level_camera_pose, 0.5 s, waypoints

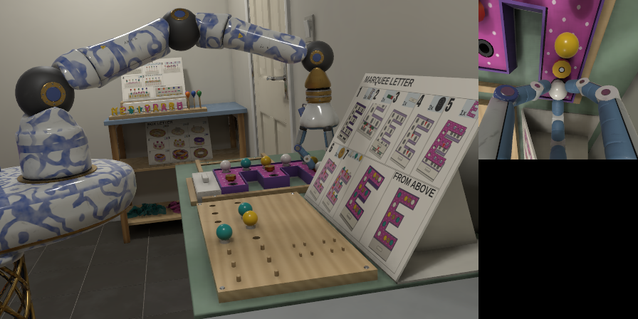R 178 266 1110, -1 100 0, 98 1 -21, 23, tips 0 -20 145, 17 10 145, -17 9 145. Base. Camera 304, -2 21 98, 100 7 0
R544566528499600500598501479023t500500500i500500500m500500500 B500500500

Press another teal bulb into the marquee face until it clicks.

R531556525500600500599500484034t500496501i504502501m495502501
